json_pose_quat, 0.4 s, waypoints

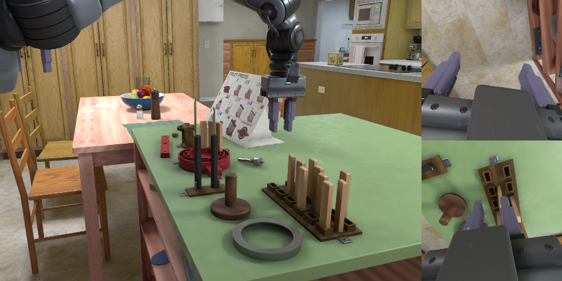R 272 -691 176, 0 1 -100, 41 -91 0, 27. L 387 63 298, 0 0 -100, 0 -100 0, 94. Base. Camera -613 -698 380, 94 19 -27, 20 -98 0
{"right": {"position": [0.272, -0.691, 0.176], "rotation": [0.003, -0.977, -0.211, -0.001], "gripper": 0.027}, "left": {"position": [0.387, 0.063, 0.298], "rotation": [0.000, 1.000, 0.000, 0.000], "gripper": 0.094}, "base": [0.000, 0.000, 0.000]}

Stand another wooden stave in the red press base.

{"right": {"position": [0.238, -0.722, 0.144], "rotation": [0.003, -0.983, -0.186, 0.004]}}
